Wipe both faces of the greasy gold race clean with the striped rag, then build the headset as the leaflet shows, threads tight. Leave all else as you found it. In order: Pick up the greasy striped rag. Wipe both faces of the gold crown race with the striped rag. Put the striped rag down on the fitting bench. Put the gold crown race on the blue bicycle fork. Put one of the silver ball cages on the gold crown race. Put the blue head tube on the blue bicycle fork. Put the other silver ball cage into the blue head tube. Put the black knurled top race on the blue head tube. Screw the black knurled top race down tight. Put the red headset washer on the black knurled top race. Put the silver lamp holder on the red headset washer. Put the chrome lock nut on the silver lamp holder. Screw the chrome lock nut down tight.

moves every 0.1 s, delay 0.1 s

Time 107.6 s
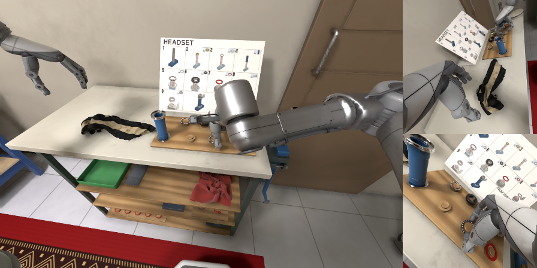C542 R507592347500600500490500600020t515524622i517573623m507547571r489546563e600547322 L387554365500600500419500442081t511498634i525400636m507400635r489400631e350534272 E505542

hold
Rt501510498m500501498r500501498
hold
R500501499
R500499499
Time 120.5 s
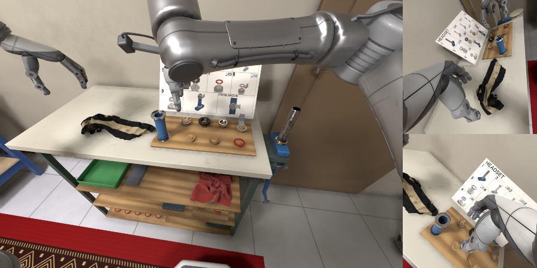C542 R475557352498600499491501600066t512510634i526592635m506592635r489544572e569517325 L388554365500600500419500442081t511498634i525400636m507400635r489400631e350534272 E505542

R473504501501500500500e470497500
R488501501
R497500500
hold
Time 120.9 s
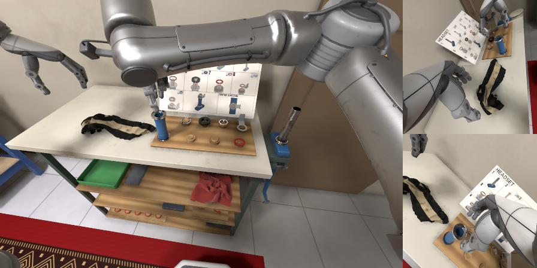C542 R462558353500600500491500600066t512510634i526592635m506592635r489544572e555516326 L388554365500600500419500442081t511498634i525400636m507400635r489400631e350534273 E505542

R502500499500500500500
hold
R501500499
R501503499
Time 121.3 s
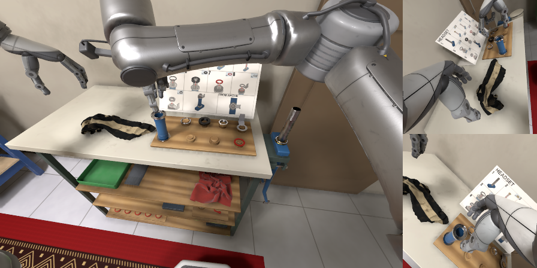C542 R462558353500600500491500600066t512510634i526592635m506592635r489544572e555516326 L388554365500600500419500442081t511498634i525400636m507400635r489400631e350534273 E505542

R501513499
R501523498
R501530499
R501532499
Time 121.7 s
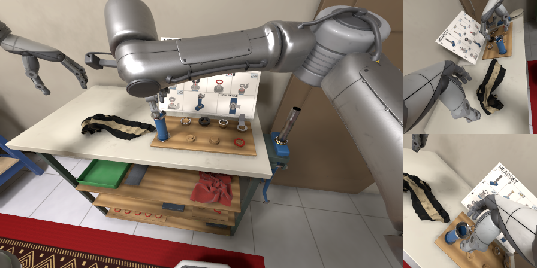C542 R462566353500600500491500600066t512510634i526592635m506592635r489544572e555520327 L388554365500600500419500442081t511498634i525400636m507400635r489400631e350534273 E505542

R501529499
R501524498
R501513499
R501505499
